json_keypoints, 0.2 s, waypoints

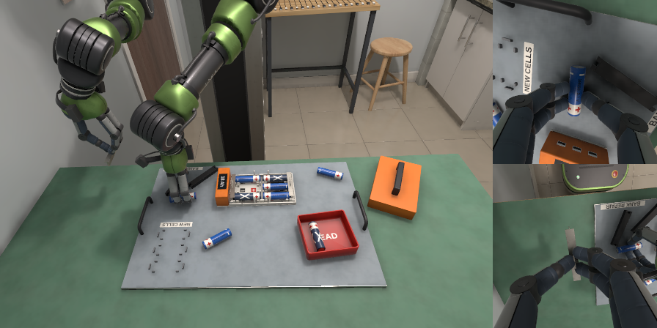R 414 -242 150, 0 9 -100, -1 100 9, 0, tips 0 -8 145, 12 6 146, -12 6 146. L 464 -80 28, 17 2 -98, -97 -14 -18, 13, tips 0 16 145, 12 -14 147, -12 -14 147. Base. Camera 923 120 574, -71 -6 -70, -3 100 -6
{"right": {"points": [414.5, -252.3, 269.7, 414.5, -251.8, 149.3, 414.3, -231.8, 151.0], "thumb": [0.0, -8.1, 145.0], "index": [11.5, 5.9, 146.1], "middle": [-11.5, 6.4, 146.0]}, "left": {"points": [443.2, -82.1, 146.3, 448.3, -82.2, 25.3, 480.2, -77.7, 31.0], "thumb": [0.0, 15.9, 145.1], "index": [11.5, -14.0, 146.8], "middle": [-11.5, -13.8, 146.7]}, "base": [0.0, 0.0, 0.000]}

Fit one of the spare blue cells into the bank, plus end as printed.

{"right": {"points": [414.2, -251.3, 269.9, 414.5, -251.3, 149.5, 414.3, -231.3, 151.2], "thumb": [0.0, -2.1, 142.8], "index": [11.5, -0.3, 143.2], "middle": [-11.5, 1.2, 143.9]}, "left": {"points": [443.5, -79.6, 171.6, 453.8, -77.5, 51.6, 473.4, -74.6, 55.0], "thumb": [0.0, 7.4, 142.1], "index": [11.5, -8.0, 144.7], "middle": [-11.5, -7.2, 144.6]}, "base": [-0.6, -0.7, 0.000]}
